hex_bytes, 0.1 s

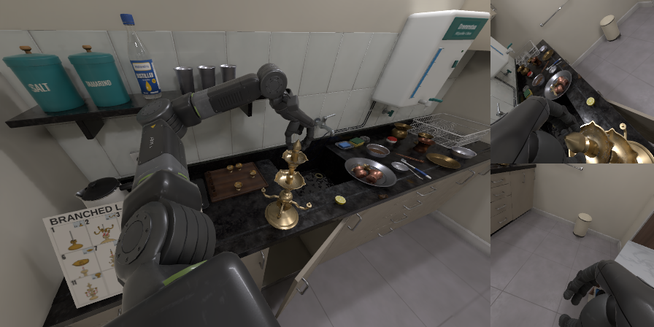R 487 445 -643, -9 94 32, 96 0 29, 19, tips 15 30 124, 23 64 125, 7 64 125, -10 40 66, -22 39 59. L 168 286 461, -1 100 -1, -98 -1 -21, 25, tips 14 -27 124, 24 -69 126, 6 -66 125, -10 -40 57, -22 -41 52. Base. Head 57 38. Camera 666, 0 62 79, 100 0 0

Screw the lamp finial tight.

800800800800800800CC880080080080080080080080080080080080080080080080B8057FD8028065D4C0C800800800800800800800800800800800800800800800800800800800800
